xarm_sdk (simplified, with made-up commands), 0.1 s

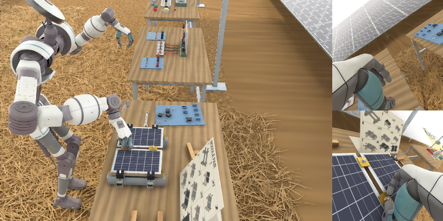R 574 -463 116, -1 0 -100, 53 -85 0, 7, tips 22 38 133, 29 77 136, 9 55 80. L 444 524 290, 1 0 -100, -100 0 -1, 40, tips 21 -28 153, 33 -89 155, 9 -88 155. Base. Camera 807 -1739 1232, -1 83 -56, 100 3 2
right.set_servo_cartesian([573.5, -463.5, 116.1, -179.9, 0.4, 32.2])
right.set_gripper_position(51)
right.move_thumb(21.6, 38.4, 132.8)
right.move_index(28.5, 76.7, 135.7)
right.move_middle(9.3, 55.3, 80.3)
left.set_servo_cartesian([444.4, 524.2, 290.5, -179.7, 0.2, -90.1])
left.set_gripper_position(285)
left.move_thumb(21.0, -28.1, 153.2)
left.move_index(33.4, -88.8, 154.7)
left.move_middle(8.6, -88.1, 154.7)
base.move(0.0, 0.0, 0.0)

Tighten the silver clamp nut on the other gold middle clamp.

right.set_servo_cartesian([575.0, -464.2, 117.1, -180.4, -0.4, 53.7])
right.set_gripper_position(110)
right.move_thumb(23.6, 32.4, 132.8)
right.move_index(25.5, 83.7, 134.7)
right.move_middle(8.3, 53.3, 89.3)
left.set_servo_cartesian([444.6, 523.6, 290.3, -179.8, 0.3, -90.1])
left.set_gripper_position(284)
left.move_thumb(21.1, -28.2, 153.2)
left.move_index(33.4, -89.0, 154.8)
base.move(-0.1, 0.0, 0.0)
